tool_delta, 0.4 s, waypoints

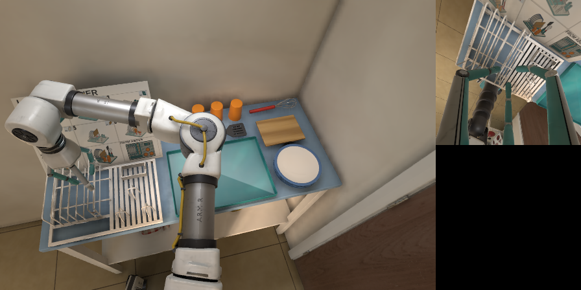R -368 744 333, 0 100 0, 97 0 23, 42, tips 0 -27 200, 24 14 200, -24 14 200. Base. Camera 899, 4 84 54, 100 -5 0

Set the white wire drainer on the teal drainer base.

R500500561t500499500i500500500m500500500 B500500500
